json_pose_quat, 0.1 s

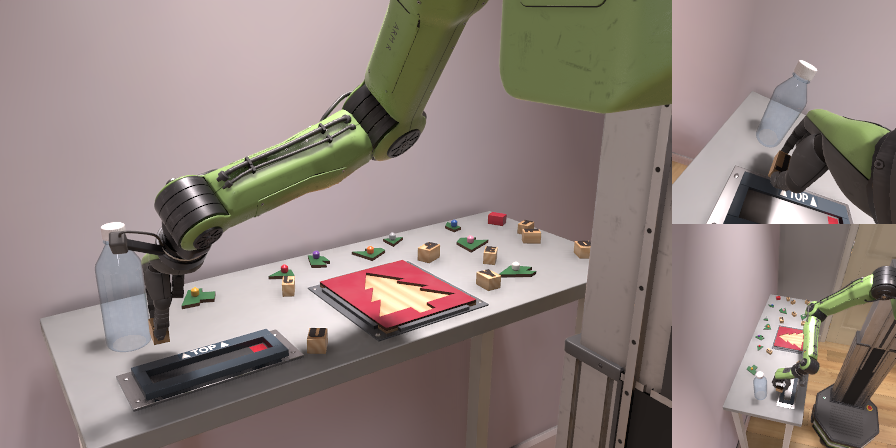R 320 -501 69, 14 -6 -99, -10 -99 5, 17, tips 15 24 124, 15 69 126, 6 44 63, -10 43 56. Base. Camera 486 339 491, -44 -83 -33, -88 48 -3
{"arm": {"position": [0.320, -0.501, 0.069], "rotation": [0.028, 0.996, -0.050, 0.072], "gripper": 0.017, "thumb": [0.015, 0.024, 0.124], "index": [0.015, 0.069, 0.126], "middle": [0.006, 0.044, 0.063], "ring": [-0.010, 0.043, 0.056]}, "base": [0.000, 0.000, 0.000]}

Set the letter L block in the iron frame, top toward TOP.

{"arm": {"rotation": [0.027, 0.996, -0.050, 0.072], "gripper": 0.002, "thumb": [0.016, 0.036, 0.122], "index": [0.017, 0.058, 0.123]}, "base": [0.000, 0.000, 0.033]}
